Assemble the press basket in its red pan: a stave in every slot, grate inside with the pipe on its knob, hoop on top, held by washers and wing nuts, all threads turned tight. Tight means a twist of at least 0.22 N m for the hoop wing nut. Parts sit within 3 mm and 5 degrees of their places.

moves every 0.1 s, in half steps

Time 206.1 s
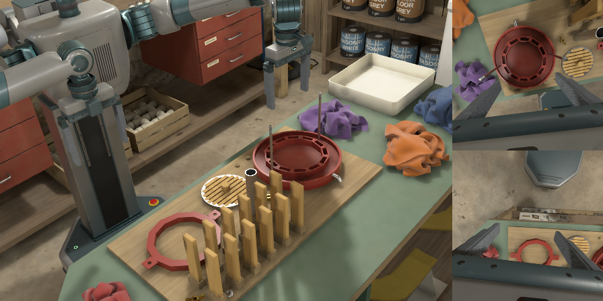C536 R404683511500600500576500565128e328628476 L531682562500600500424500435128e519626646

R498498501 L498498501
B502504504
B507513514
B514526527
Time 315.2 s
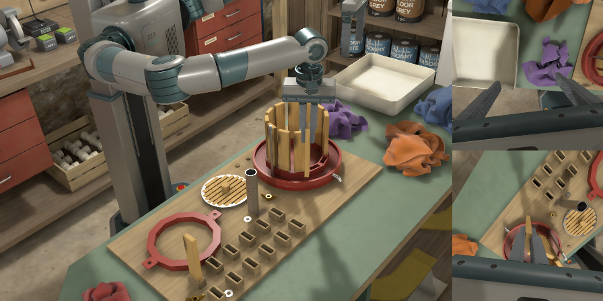C536 R540690519499600500402499520011e458630508 L593682641500600500450500413128e553626716

R564492627500538497500
R562494624500536497500
R557500610500532500500
R545508588500526500500
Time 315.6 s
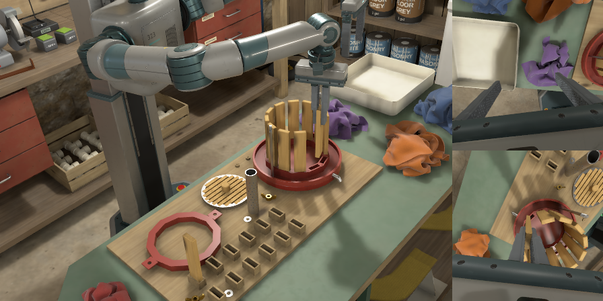C536 R552689542500600500409500542011e470629520 L593682641500600500450500413128e553626716

R530512560500520500500
R514510532
hold
hold
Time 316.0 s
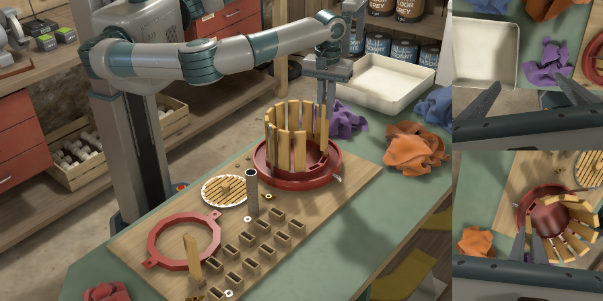C536 R556691549500600500413500550011e474629525 L593682641500600500450500413128e553626716

hold
hold
hold
hold
R496498498
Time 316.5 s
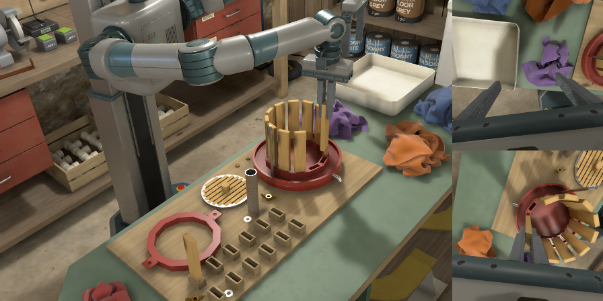C536 R556691550500600500413500550011e474630525 L593682641500600500450500413128e553626716

R495498496
hold
R495498496
hold
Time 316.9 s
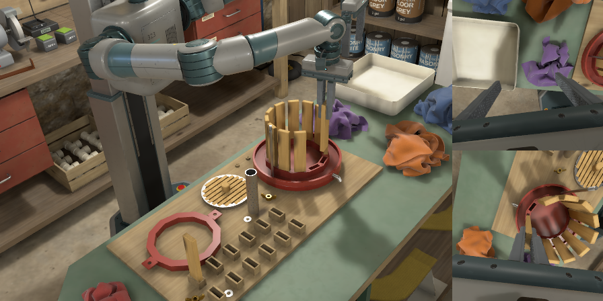C536 R556691549500600500413500550011e474630525 L593682641500600500450500413128e553626716

hold
hold
R496518501e504508502
R496538501
R496552501
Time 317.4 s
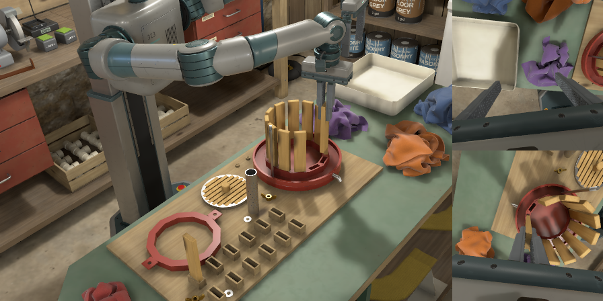C536 R556693549500600500413500550011e474630525 L593682641500600500450500413128e553626716

R497552500
R497542500
R497532500
R497528500
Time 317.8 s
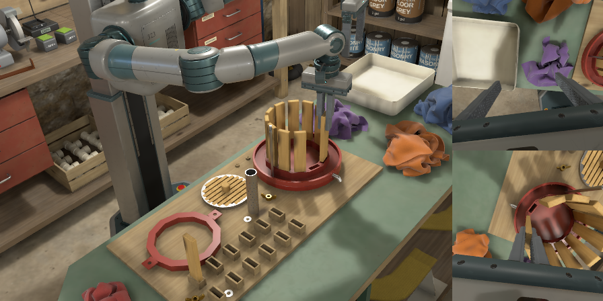C536 R556701549500600500413500550011e474634524 L593682641500600500450500413128e553626716

R496530501
R497530500
R497526500
R497516500
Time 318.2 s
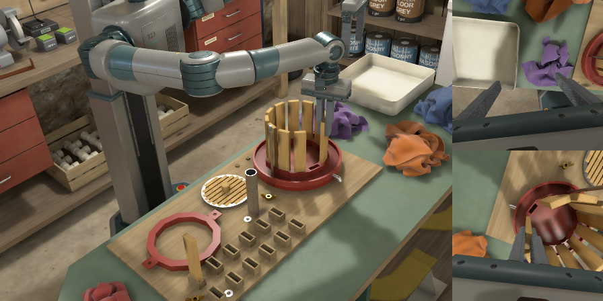C536 R556706549500600500413500549011e474637523 L593682641500600500450500413128e553626716

hold
hold
hold
R497500500500500500523
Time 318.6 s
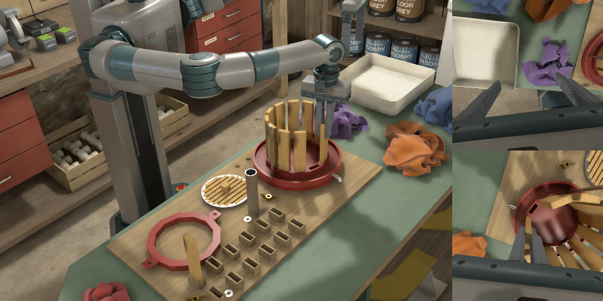C536 R556707549500600500413500549011e474637523 L593682641500600500450500413128e553626716

hold
hold
hold
R497486500
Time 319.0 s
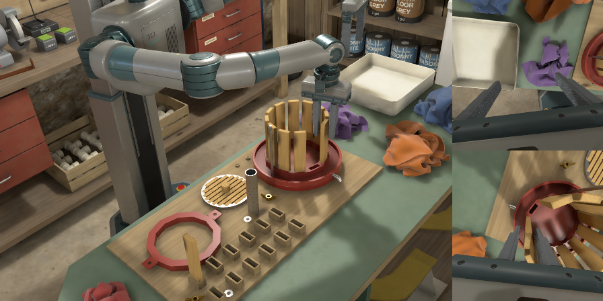C536 R556707549500600500413500549034e474637523 L593682641500600500450500413128e553626716

R497466500
R494442495
R487420490
R471414471
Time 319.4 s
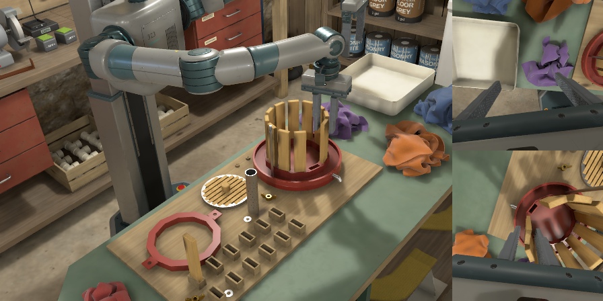C536 R556700549500600500413500550034e474634523 L593682641500600500450500413128e553626716

R449422448
R428438424500494500500
R413456405502480499500
R405468396503468500500
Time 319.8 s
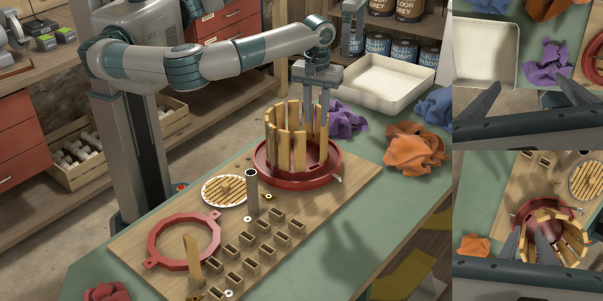C536 R547690539501600499412501547034e464628515 L593682641500600500450500413128e554626716

R400478392501458502500
R400482392500454503500
R400484392498452501500
R400484392500450500500
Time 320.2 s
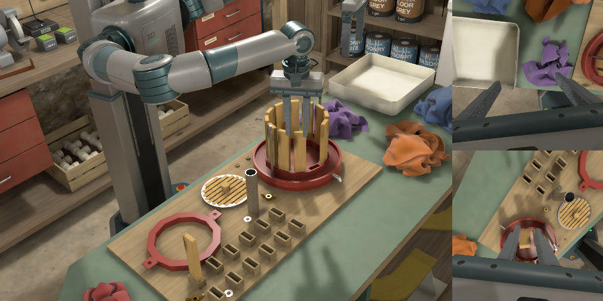C536 R531687522500600500403500524034e448628502 L593682641500600500450500413128e553626716

R399486391500450500500
R399490391500450500500
R399492391500452500500
R399496391500452503500e404512461
